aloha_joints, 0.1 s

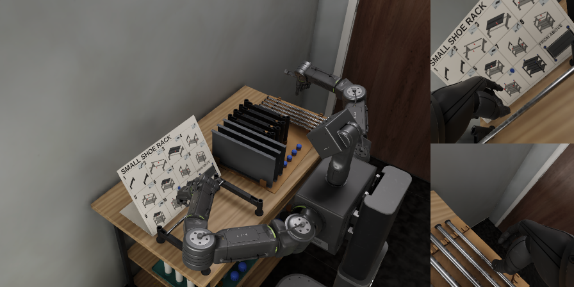R joints 116 70 -125 60 72 -68 77, 519 -667 141, 12 8 -99, 17 -98 -6, 31, tips 10 18 104, 18 61 105, 3 61 106, -8 34 55, -18 33 50. L joints 104 57 -109 121 57 -65 72, 516 194 110, 0 0 -100, -100 3 0, 18, tips 13 -34 105, 20 -87 105, 5 -42 106, -9 -34 55, -18 -33 50. Torso joints 638. Base. Camera -214 1020 1407, 44 -60 -67, -81 -59 0
[1.821, 0.988, -1.903, 2.109, 1.002, -1.131, 1.262, 0.22, 0.013, -0.034, 0.105, 0.020, -0.087, 0.105, 0.005, -0.042, 0.106, -0.009, -0.034, 0.055, -0.018, -0.033, 0.050, 2.028, 1.225, -2.187, 1.043, 1.264, -1.180, 1.341, 0.38, 0.010, 0.018, 0.104, 0.018, 0.061, 0.105, 0.003, 0.061, 0.106, -0.008, 0.034, 0.055, -0.018, 0.033, 0.050, 0.638, 0.000, 0.000, 0.000]

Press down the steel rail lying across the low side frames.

[1.822, 0.989, -1.902, 2.109, 1.003, -1.131, 1.261, 0.12, 0.013, -0.036, 0.105, 0.020, -0.085, 0.106, 0.005, -0.041, 0.106, -0.009, -0.034, 0.055, -0.018, -0.033, 0.050, 1.854, 1.116, -2.184, 0.837, 1.352, -1.148, 1.370, 0.38, 0.010, 0.018, 0.104, 0.018, 0.062, 0.105, 0.004, 0.062, 0.106, -0.008, 0.034, 0.055, -0.018, 0.033, 0.051, 0.638, 0.000, 0.000, 0.000]
